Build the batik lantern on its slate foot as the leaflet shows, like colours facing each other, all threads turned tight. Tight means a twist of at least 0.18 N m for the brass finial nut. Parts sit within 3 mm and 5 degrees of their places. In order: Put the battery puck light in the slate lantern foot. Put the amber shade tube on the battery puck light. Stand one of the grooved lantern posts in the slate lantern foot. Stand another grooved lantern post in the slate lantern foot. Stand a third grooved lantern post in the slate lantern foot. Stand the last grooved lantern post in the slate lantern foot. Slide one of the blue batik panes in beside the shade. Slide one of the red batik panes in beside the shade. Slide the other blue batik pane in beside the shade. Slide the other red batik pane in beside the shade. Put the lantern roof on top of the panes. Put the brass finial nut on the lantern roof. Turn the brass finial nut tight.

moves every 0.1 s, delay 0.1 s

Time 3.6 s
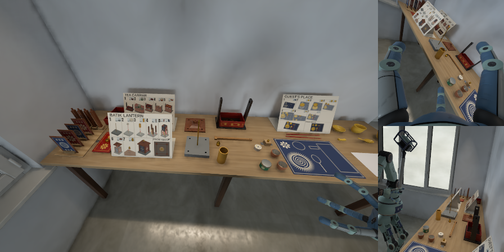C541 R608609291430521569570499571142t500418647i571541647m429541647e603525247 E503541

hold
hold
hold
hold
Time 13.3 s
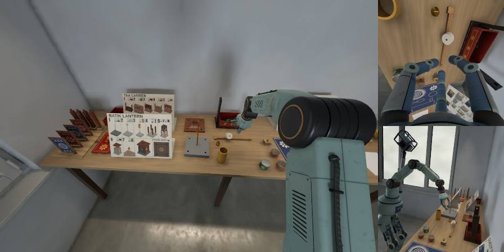C541 R570630399506593537540464584027t500486647i521514652m478514652e557536298 E503541

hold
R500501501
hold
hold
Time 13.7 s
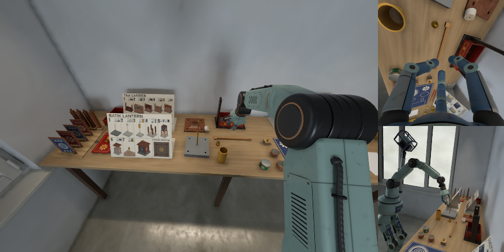C541 R562626399504592538531463588027t500486647i521514652m479514652e554534296 E503541

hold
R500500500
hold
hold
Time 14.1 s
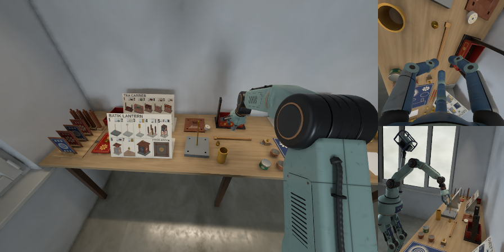C541 R562626399504592538531463588027t500486647i521514652m479514652e554534296 E503541

B505496500
B515488500
B525480500
B532474500
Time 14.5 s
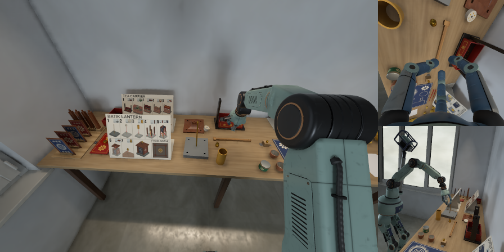C541 R562625400504592538531463587027t500486647i521514652m479514652e554534297 E503541

B536470501
B537469501
B536471500
B530476500
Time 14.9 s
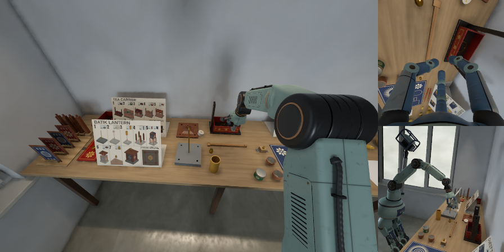C541 R562626399503592538531463588027t500486647i521514652m479514652e553534296 E503541

B522482500
B512490500
hold
hold
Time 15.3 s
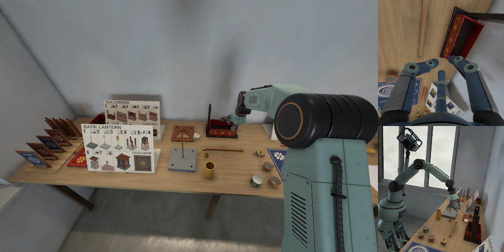C541 R562626399503593538531463588027t500486647i521514652m479514652e553535296 E503541

hold
hold
hold
hold
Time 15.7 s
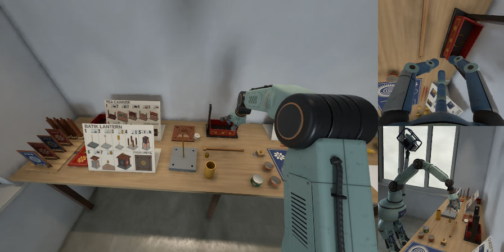C541 R562626399504592538531463588027t500486647i521514652m479514652e554534296 E503541

hold
R495503502t500496500i494494495m506495495
R489507505500499501500t500484500i504500495m496501495
R479514509501497502500t500477500i516508496m484508496
